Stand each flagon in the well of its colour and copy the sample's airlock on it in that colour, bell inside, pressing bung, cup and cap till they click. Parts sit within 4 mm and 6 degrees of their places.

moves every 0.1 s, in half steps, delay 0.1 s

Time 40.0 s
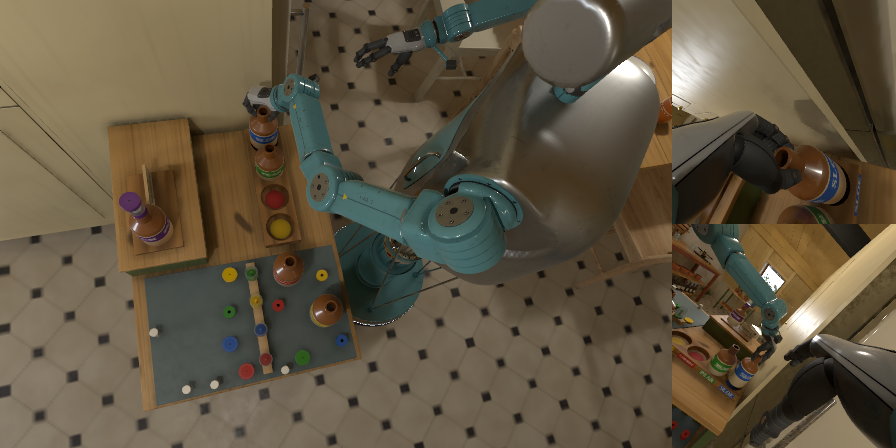C571 R562724426453588490414452483096t515488623i521606624m504606625e671669449 L489758406499600500590501457025t515474624i524435626m507434625e528693326

L500526500e499492513
L500520500e500494511
L500512500e499494509
L502508499e499494507
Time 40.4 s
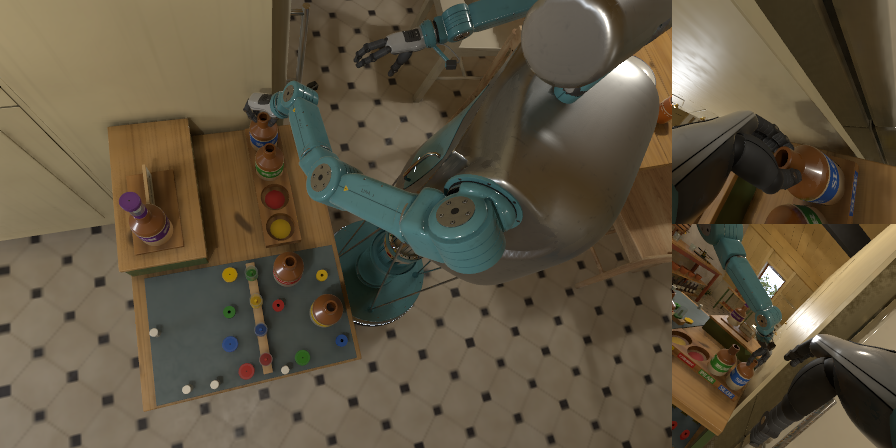C571 R562724426453588490414452483096t515488623i521606624m504606625e671669449 L489764406499600500590501457025t515474624i524435626m507434625e528691328

L500500500e499496503
Le499500503
hold
hold
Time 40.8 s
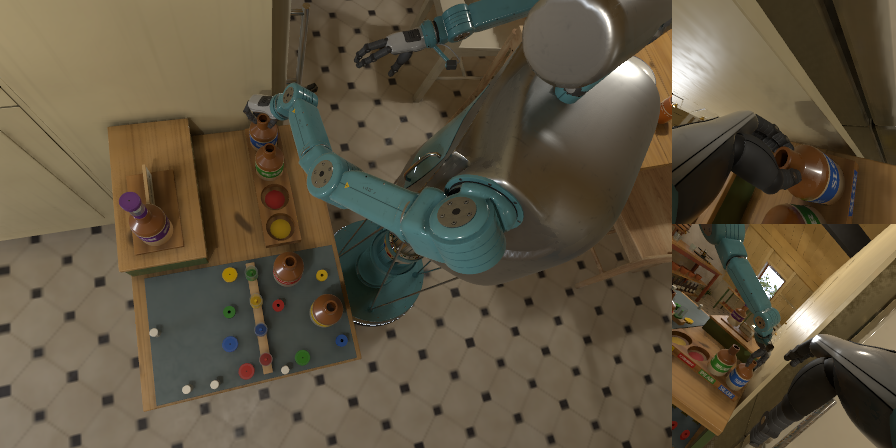C571 R562724426453588490414452483096t515488623i521606624m504606625e671668449 L489765406499600500590501457025t514474624i524435626m506434625e528690329

L500502500t501485496i499508498m500507498
Lt500499500i500500501m500501500
L499500498t500501500i500499500m500499500
Lt500501500i500498500m500498500
Lt500501499i500498499m500498499
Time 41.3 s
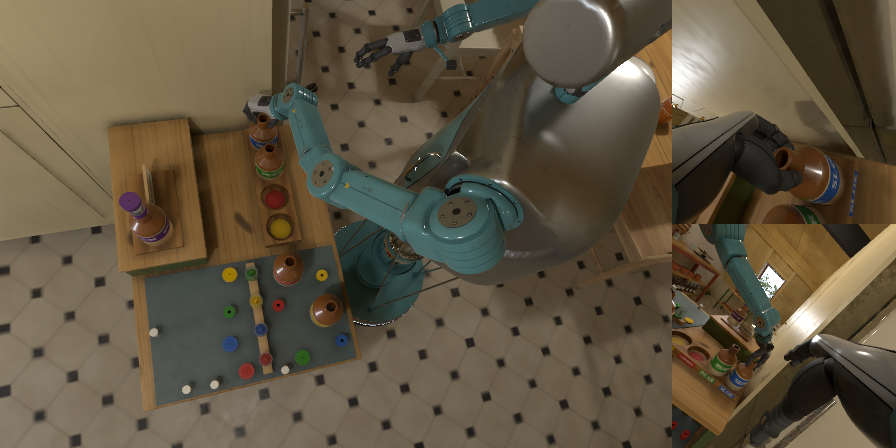C571 R562724426453588490414452483096t515488623i521606624m504606625e671668449 L489765406499600500590501457029t514476625i524433626m506432626e528690329

Lt500502500i499497500m500497500
Lt500506500i499492500m500493500
Lt501504500i500494500m500495500
Lt501502500
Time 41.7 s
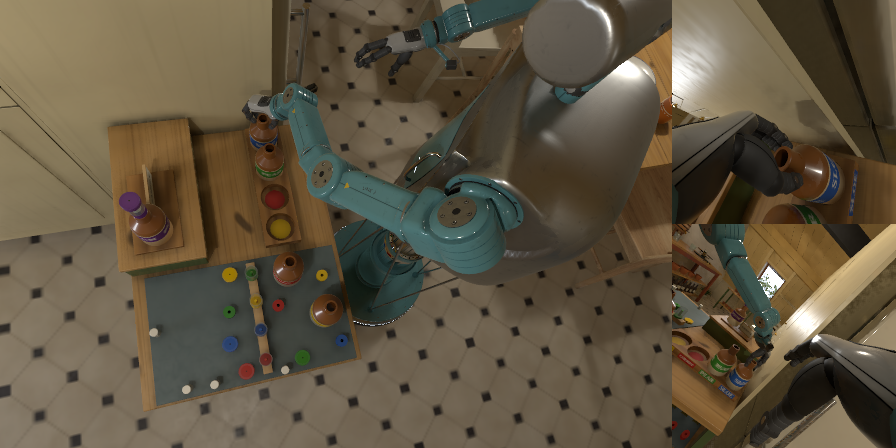C571 R562724426453588490414452483096t515488623i521606624m504606625e671668449 L489765406499600500590501457038t514480624i524427626m506427626e528691329

hold
L498492501t500504500i500496500m500496500e486492497
L500478500t500510500i500490500m500490500e477490490
L500466500t500510500i500490500m500490500
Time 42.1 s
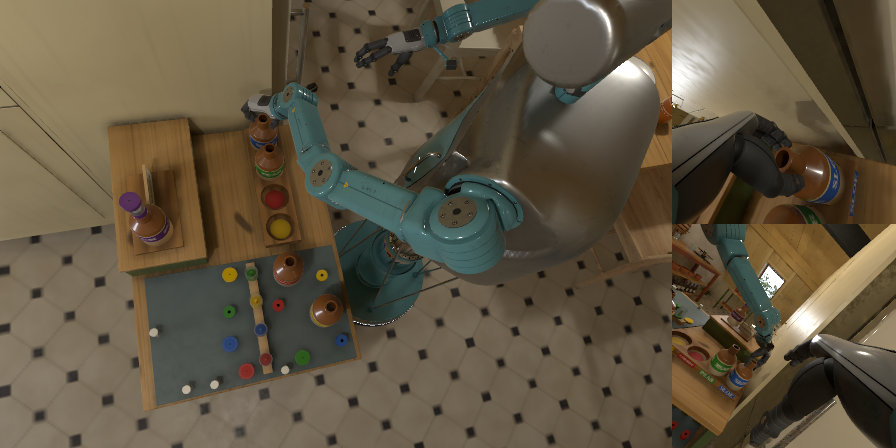C571 R562724426453588490414452483096t515488623i521606624m504606625e671668449 L489764406499600500590501457045t515483624i524423626m506423626e527690329

L500458500
L501456493
L504456479
L509458453499496498500
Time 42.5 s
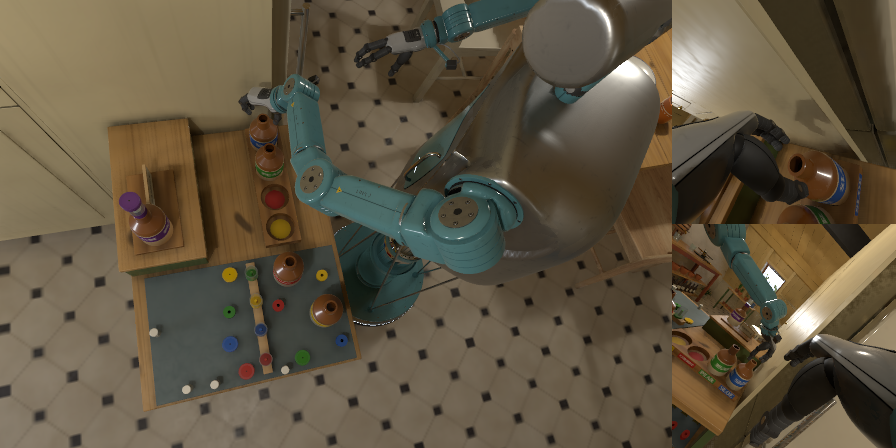C571 R562724426453588490414452483096t515488623i521606624m504606625e671668449 L489755405499600500590501457061t515491624i524415626m506415625e523689325

L514462428499492498500
L519468408500490500500
L521476398500488500500
L520482395499484498500e484510407
